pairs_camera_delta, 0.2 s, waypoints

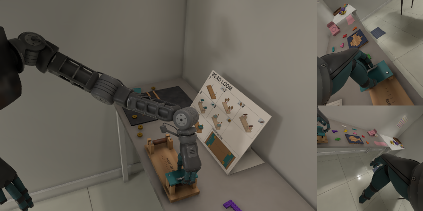R -369 226 676, -1 83 56, 85 30 -43, 96, tips 15 -12 123, 24 105 124, 6 106 125, -10 40 66. L 91 258 995, -13 74 66, -33 -66 67, 41, tips 15 -15 124, 24 -70 125, 7 -70 125, -10 -43 56. Base. Camera 866, 0 -83 -56

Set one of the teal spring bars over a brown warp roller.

R: thumb thumb_x=+0 thumb_y=+0 thumb_z=+0 index index_x=-1 index_y=+0 index_z=+0 middle middle_x=+0 middle_y=+0 middle_z=+0 ring ring_x=+0 ring_y=+0 ring_z=+0 | L: position x=+1 y=+2 z=+1 rotation rx=+0.3 ry=+0.2 rz=+0.5 grip=-15 thumb thumb_x=+2 thumb_y=-19 thumb_z=-4 index index_x=-1 index_y=+9 index_z=-2 middle middle_x=+0 middle_y=+8 middle_z=-2 ring ring_x=+0 ring_y=+0 ring_z=+0 | base forward=+0 left=+0 turn_left=+0.0
